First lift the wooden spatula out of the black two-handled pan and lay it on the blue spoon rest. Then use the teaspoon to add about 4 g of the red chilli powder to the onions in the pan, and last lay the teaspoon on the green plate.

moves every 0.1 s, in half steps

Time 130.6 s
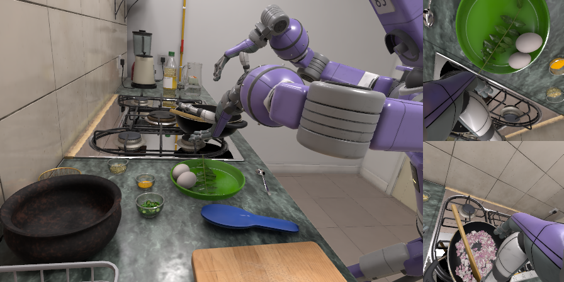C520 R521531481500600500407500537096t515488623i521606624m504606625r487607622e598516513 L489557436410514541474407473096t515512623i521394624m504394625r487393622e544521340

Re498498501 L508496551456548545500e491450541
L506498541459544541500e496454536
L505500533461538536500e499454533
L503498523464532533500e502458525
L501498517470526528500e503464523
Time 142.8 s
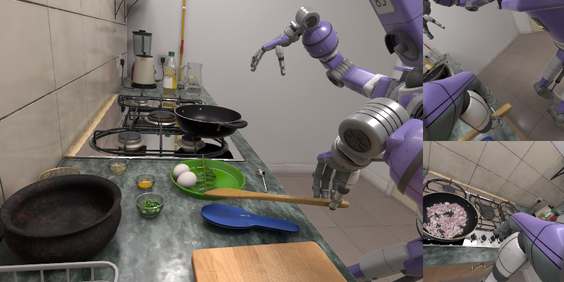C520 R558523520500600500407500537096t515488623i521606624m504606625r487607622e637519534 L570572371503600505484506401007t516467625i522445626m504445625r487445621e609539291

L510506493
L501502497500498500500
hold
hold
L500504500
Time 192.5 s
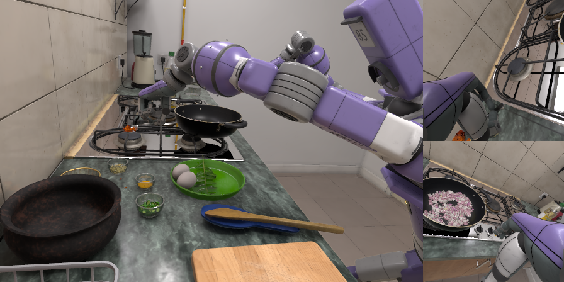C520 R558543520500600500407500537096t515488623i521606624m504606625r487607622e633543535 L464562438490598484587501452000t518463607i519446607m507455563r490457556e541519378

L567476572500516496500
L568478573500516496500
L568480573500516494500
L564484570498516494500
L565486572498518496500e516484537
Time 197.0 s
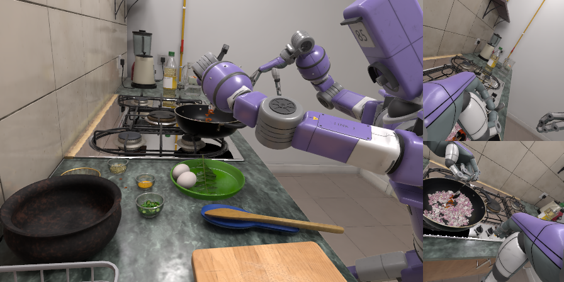C520 R558543520500600500407500537096t515488623i521606624m504606625r487607622e633543535 L513538501564545563569501428000t518463607i519446608m507455563r490457556e540541394

L477504481522498475500
L480506484519498479500
L486504488513498484500
L491502493507500491500
L497502497505500496500
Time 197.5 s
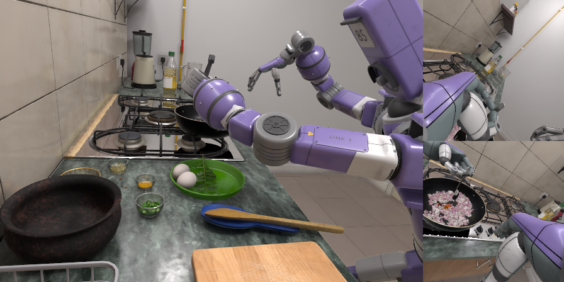C520 R558543520500600500407500537096t515488623i521606624m504606625r487607622e633543535 L507538497569521570571500430000t518463607i519446608m507455563r490457556e540549392

hold
hold
hold
L494494492498498501500
L486490482496494502500
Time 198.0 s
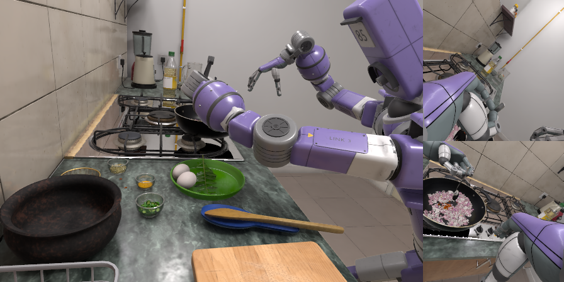C520 R558543520500600500407500537096t515488623i521606624m504606625r487607622e633543535 L507538497569520570571500430000t518463607i519446608m507455563r490457556e539549391

L473482466494490502500e492480464
L464476450493486503500e488474451
L453474435492482506500e488472440
L445476426490478508500
L442482425488478507500
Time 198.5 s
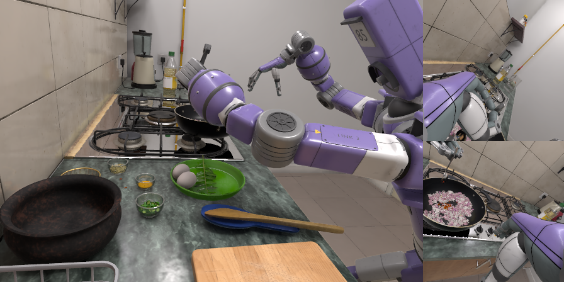C520 R558543520500600500407500537096t515488623i521606624m504606625r487607622e633543535 L496533483557527577581499441000t518463607i519446608m507455563r490457556e537543378

L439486422488478507500
L438492420490478507500
L439498422490478507500
L436502421488476507500e502478454
L437506422488476507500
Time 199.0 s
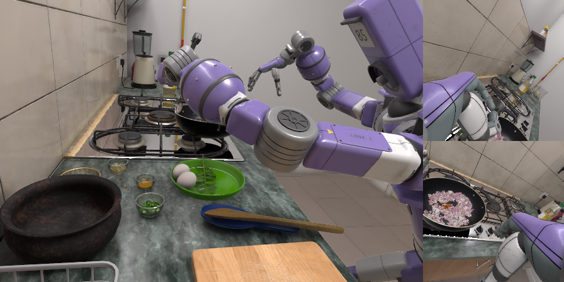C520 R558543520500600500407500537096t515488623i521606624m504606625r487607622e633543535 L479531462538539584591499459000t518463607i519446608m507455563r490457556e536539365

L437510422490478507500
L437514422490478507500
L434518420488476507500
L437522422488478507500
L436526425490478507500e504496483
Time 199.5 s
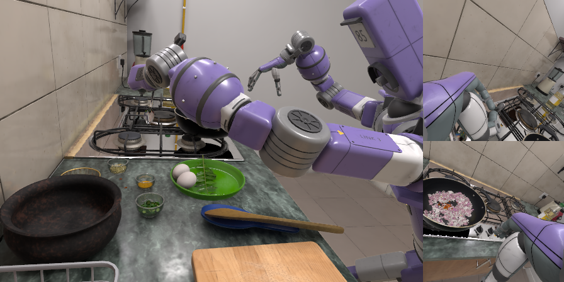C520 R558543520500600500407500537096t515488623i521606624m504606625r487607622e633543535 L463535443519548586597501477000t518463607i519446608m507455563r490457556e537537357

L436532425490478507500
L437534427490478508500
L436544425488476507500
L437548429488476507500
L442552433490478507500
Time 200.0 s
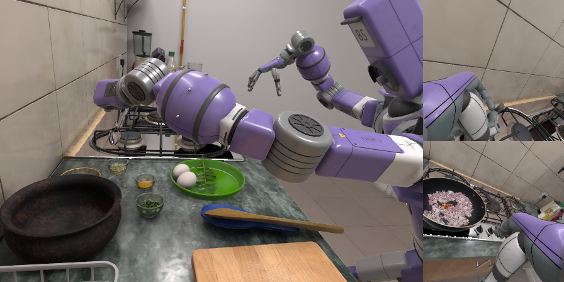C520 R558543520500600500407500537096t515488623i521606624m504606625r487607622e633543535 L445545423499557582600506497000t518463607i519446608m507455563r490457556e537539356

L447552442490480507500
L456548451492482506500
L469536468493486505500
L480524478
L489512489498496501500
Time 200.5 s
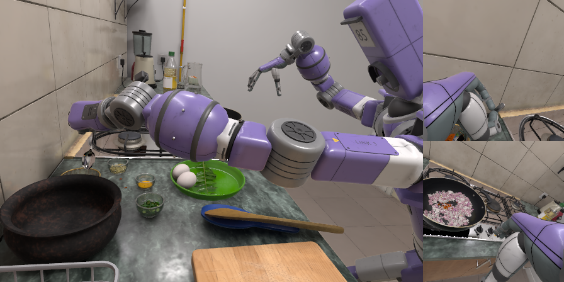C520 R558543520500600500407500537096t515488623i521606624m504606625r487607622e633543535 L433557410484562577599512512000t518463607i519446608m507455563r490457556e537542358

hold
hold
hold
hold
L502508499
L502518499
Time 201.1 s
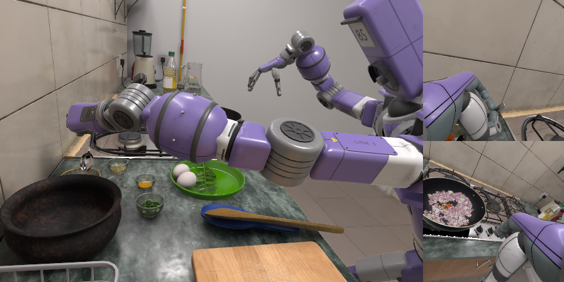C520 R558543520500600500407500537096t515488623i521606624m504606625r487607622e633543535 L433558410483562576599512512000t518463607i519446608m507455563r490457556e537543359

L502532499
L500536500501500502500
L501536502498500501500
L502534504494500500500
L501530508486502502500e499498507
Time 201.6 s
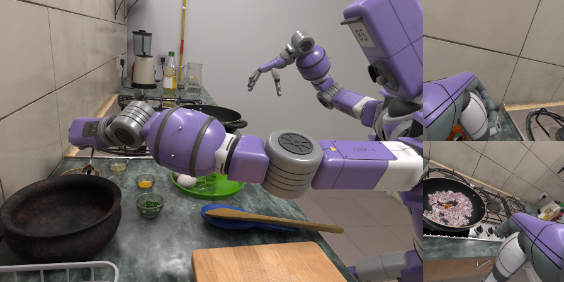C520 R558543520500600500407500537096t515488623i521606624m504606625r487607622e633543535 L433567410483564575598512512000t518463607i519446608m507455563r490457556e537548357

L500528511477502501500
L501524513468504502500
L502526510464504502500
L501526508461502501500
L500526506460500504500
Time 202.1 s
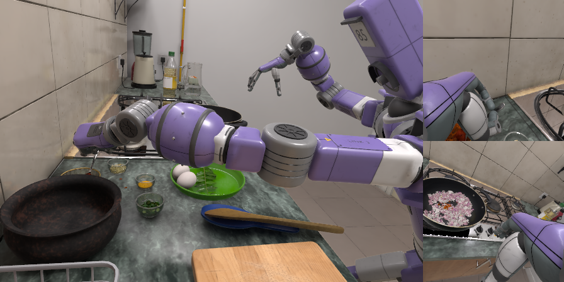C520 R558543520500600500407500537096t515488623i521606624m504606625r487607622e633543535 L433575412483582555598517505000t518463607i519446608m507455563r490457556e536545363

L499524503460500504500
L500524500461500506500
L499518498463500505500
L501512502465500504500
L501506502467500503500
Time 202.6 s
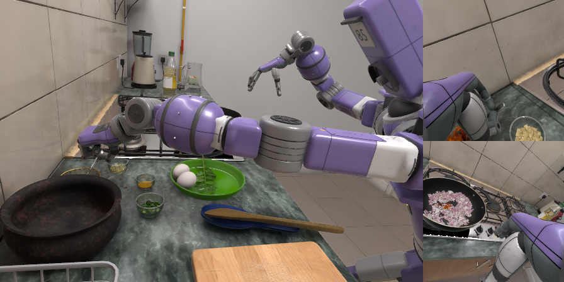C520 R558543520500600500407500537096t515488623i521606624m504606625r487607622e633543535 L433581411479595524598521498000t518463607i519446608m507455563r490457556e536542370

L502502506469500504500
L501496508470500506500
L501494513471498508500
L503488516470498511500
L504486520472498512500
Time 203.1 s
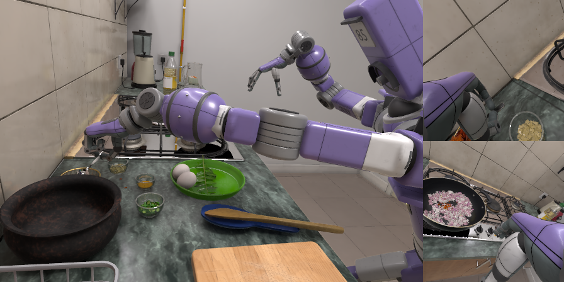C520 R558543520500600500407500537096t515488623i521606624m504606625r487607622e633543535 L433580412473596497596526493000t518463607i519446608m507455563r490457556e537540377

L503486516481500510500
L502490514490500507500e501488517
L500494506494500502500
hold
L500500500500500500500
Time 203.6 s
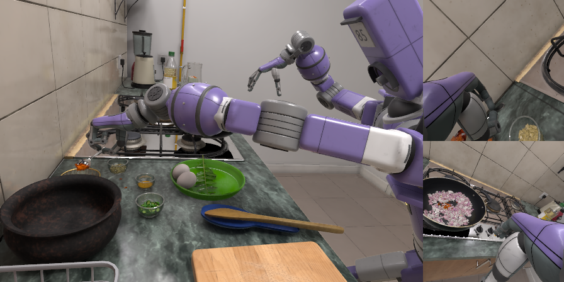C520 R558543520500600500407500537096t515488623i521606624m504606625r487607622e633543535 L433578415468594487595531490000t518463607i519446608m507455563r490457556e537538381

hold
hold
hold
L506498504499504498500
L515492509498506494500
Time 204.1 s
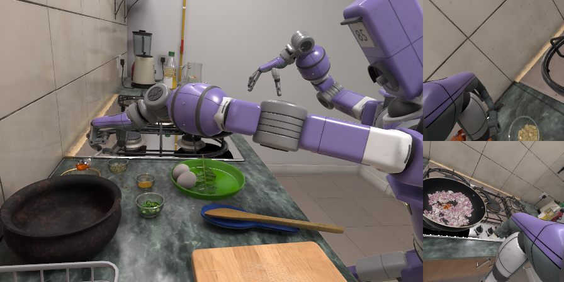C520 R558543520500600500407500537096t515488623i521606624m504606625r487607622e633543535 L434578415468594488595530489000t518463607i519446608m507455563r490457556e537537380

L526484515495512489500
L536478524494518485500
L547470530493524483500
L555466538492526482500
L559462542492524482500
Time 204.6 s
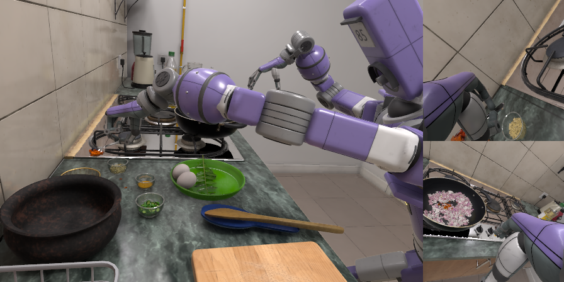C520 R558543520500600500407500537096t515488623i521606624m504606625r487607622e633543535 L444571422478597487594517472000t518463607i519446608m507455563r490457556e537531375

L563464552493524483500
L564464560497522488500e505470502
L567466565499518492500e509468505
L569468571499516492500e511468515
L570472573497518493500
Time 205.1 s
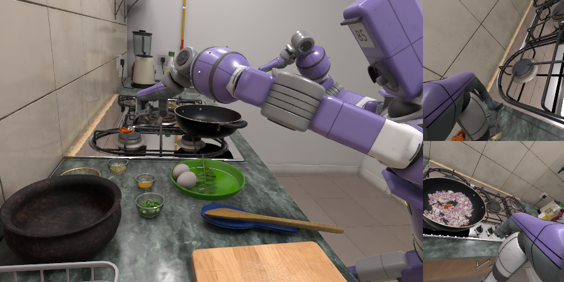C520 R558543520500600500407500537096t515488623i521606624m504606625r487607622e633543535 L462562438486598486589507454000t518463607i519446608m507455563r490457556e539523376

L570474573498518494500
L569480571498516494500
L569480571500516494500
L570482573500518494500
L567484572498518494500e514484538
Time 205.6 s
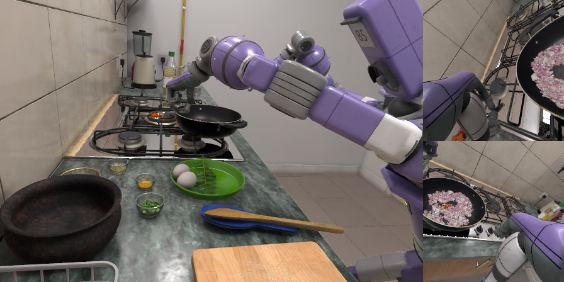C520 R558543520500600500407500537096t515488623i521606624m504606625r487607622e633543535 L480557457488598487580502440000t518463607i519446608m507455563r490457556e542519383

L570484574497518493500e518484547
L570486573497516493500e519488546
L570488573500518494500e518492547
L566490570500518494500
L566494570500516494500
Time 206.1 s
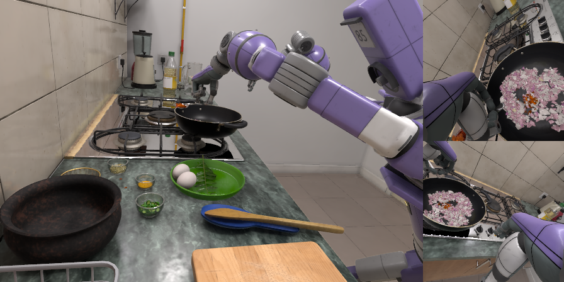C520 R558543520500600500407500537096t515488623i521606624m504606625r487607622e633543535 L499553476492599487569496428000t518463607i519446608m507455563r490457556e547516396

L566496570498516494500
L569498571498518494500
L566502570498518494500
L566506570500518494500
L555508559500514496500
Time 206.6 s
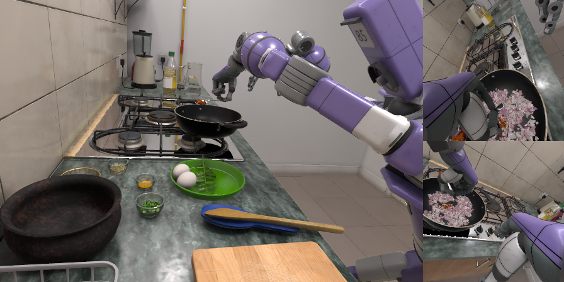C520 R558543520500600500407500537096t515488623i521606624m504606625r487607622e633543535 L517553494495599486557491418000t518463607i519446608m507455563r490457556e554518411

L547506550499512498500
L534504534499508498500
L523504523499506498500
L509502511
hold
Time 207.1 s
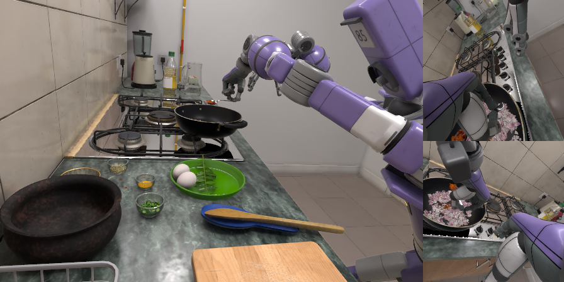C520 R558543520500600500407500537096t515488623i521606624m504606625r487607622e633543535 L525554503496599485551489414000t518463607i519446608m507455563r490457556e559520419

L500500500
hold
hold
L498498501503500497500
L499496503507498495500
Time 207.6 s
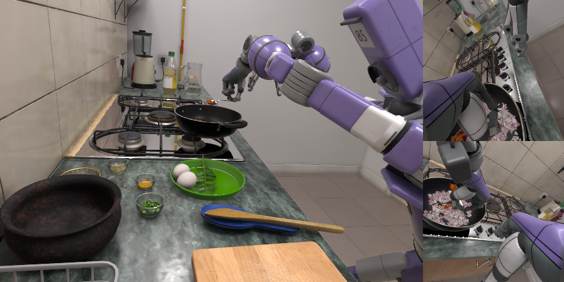C520 R558543520500600500407500537096t515488623i521606624m504606625r487607622e633543535 L525554503497599486551490414000t518463607i519446608m507455563r490457556e559520419

L498494505510496492500
L499492507514494487500
L498490510519492483500
L496488510523490482500
L495488509523490482500
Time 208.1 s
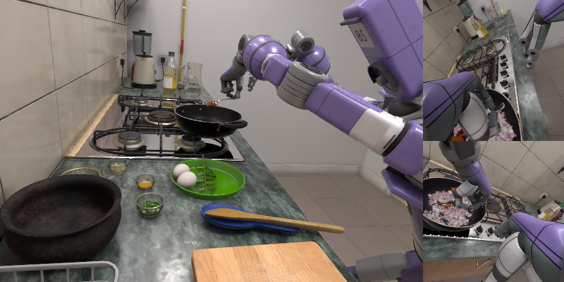C520 R558543520500600500407500537096t515488623i521606624m504606625r487607622e633543535 L525552506509600501555495417000t518463607i519446608m507455563r490457556e556521416

L494488507523490482500
L493490505525490481500
L493490505524490479500
L491490504524490479500e479512470
L490490502523490482500e479508470
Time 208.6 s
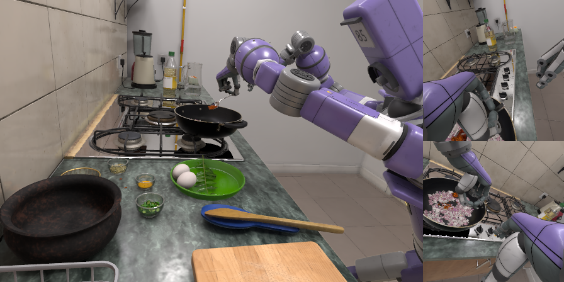C520 R558543520500600500407500537096t515488623i521606624m504606625r487607622e633543535 L524549508526594523562502422000t518463607i519446608m507455563r490457556e550525409

L491494499522492484500e478510473
L494496500518494486500
L494498500512496488500
L496498500508496492500
hold
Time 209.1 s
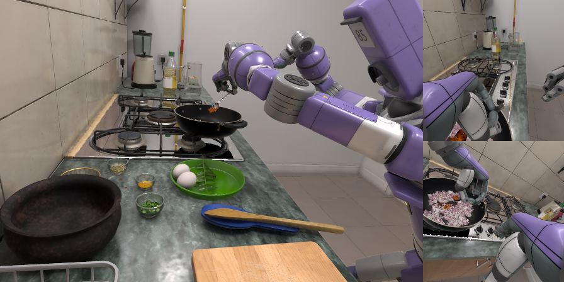C520 R558543520500600500407500537096t515488623i521606624m504606625r487607622e633543535 L522548509534586538567505426000t518463607i519446608m507455563r490457556e546528404

L500498500
hold
hold
hold
L497496499503500497500
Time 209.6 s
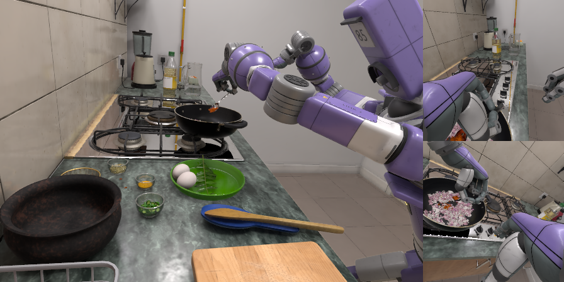C520 R558543520500600500407500537096t515488623i521606624m504606625r487607622e633543535 L522547509534586538567506426000t518463607i519446608m507455563r490457556e546528404

L494492496508498492500
L489490494512496486500
L485488491513496484500
L486488493512496486500
L491490495509498490500
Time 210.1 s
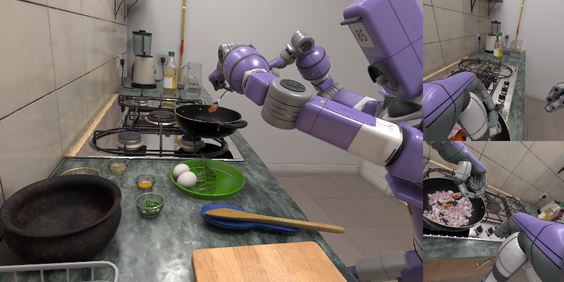C520 R558543520500600500407500537096t515488623i521606624m504606625r487607622e633543535 L520544508542578547570505429000t518463607i519446608m507455563r490457556e544530401

L497496497
hold
L500500500502500499500
hold
hold
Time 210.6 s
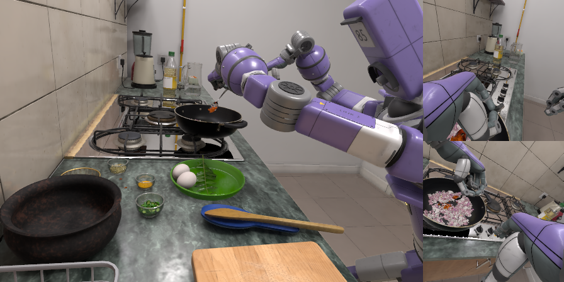C520 R558543520500600500407500537096t515488623i521606624m504606625r487607622e633543535 L520544507544576549570505429000t518463607i519446608m507455563r490457556e544531400

L497498499501498497500
L497496497504498494500
L491492495508498492500
L491492493509498490500
L491494493509498490500
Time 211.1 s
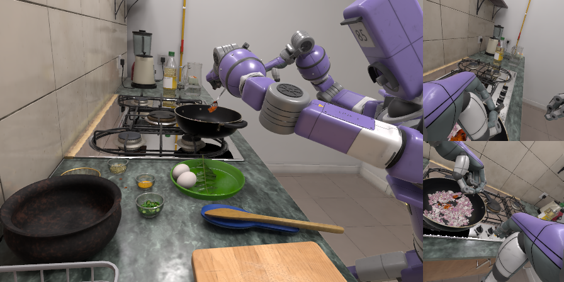C520 R558543520500600500407500537096t515488623i521606624m504606625r487607622e633543535 L518542506547571553572504430000t518463607i519446608m507455563r490457556e543533399

L493496494508498492500
hold
hold
L501498502
hold
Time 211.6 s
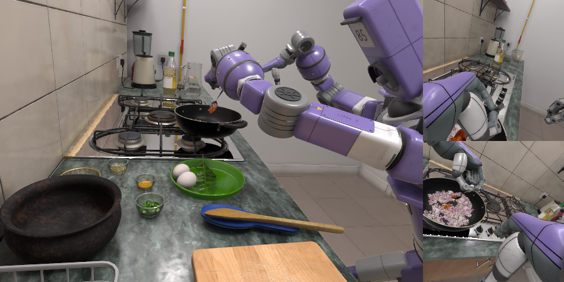C520 R558543520500600500407500537096t515488623i521606624m504606625r487607622e633543535 L517541506549567555572504431000t518463607i519446608m507455563r490457556e542534398

hold
hold
hold
hold
hold
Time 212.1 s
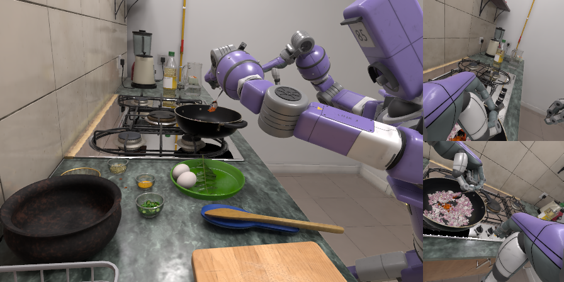C520 R558543520500600500407500537096t515488623i521606624m504606625r487607622e633543535 L517541506549567555572504431000t518463607i519446608m507455563r490457556e542534398

hold
hold
L502500499497500503500
L502500499494500507500
L504500500488500512500
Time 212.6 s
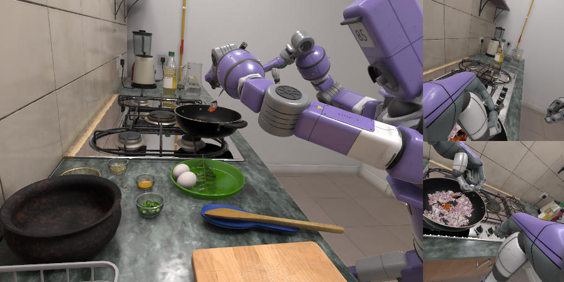C520 R558543520500600500407500537096t515488623i521606624m504606625r487607622e633543535 L517541506547569554572504431000t518463607i519446608m507455563r490457556e542533398

L504502500484500518500
L504502500479500522500
L504502500476498525500
L502504495477498527500
L495506489477498527500
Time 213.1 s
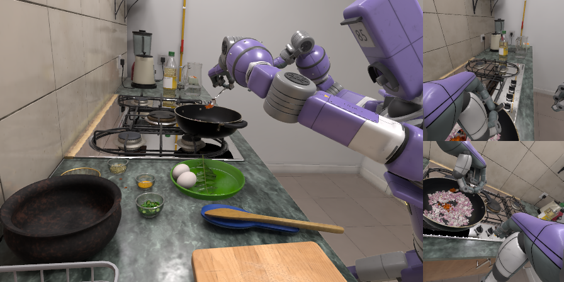C520 R558543520500600500407500537096t515488623i521606624m504606625r487607622e633543535 L518543505531586540572506431000t518463607i519446608m507455563r490457556e546525401

L481506475481494521500e506472493
L467504464485490517500e499476477
L451504445492486512500e487488458
L437506433497484508500e481496445
L430508427500482506500
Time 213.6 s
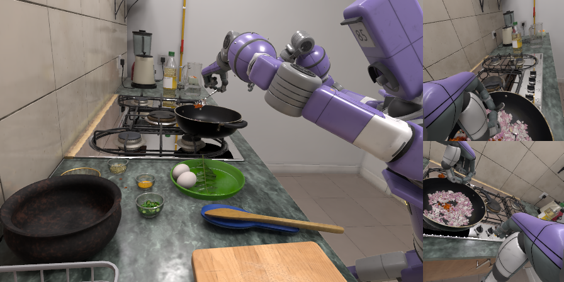C520 R558543520500600500407500537096t515488623i521606624m504606625r487607622e633543535 L507545493515594532577509437000t518463607i519446608m507455563r490457556e544521394

L427510424500480506500
L430516426500480506500
L427518424500480506500
L427520424500480506500e491506447
L427522424500480504500
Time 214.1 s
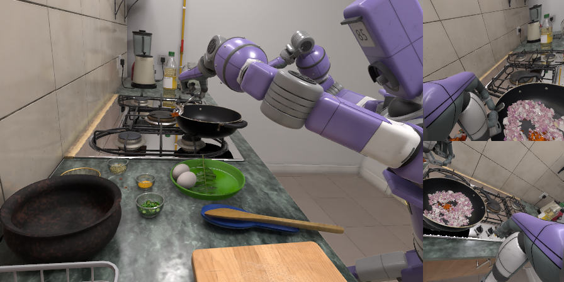C520 R558543520500600500407500537096t515488623i521606624m504606625r487607622e633543535 L488549474503594534587514452000t518463607i519446608m507455563r490457556e540523379

L427522424500480506500
L427524424500480506500
L426526423500480506500
L426526423500478506500e497514467
L430526426500480506500e498514470
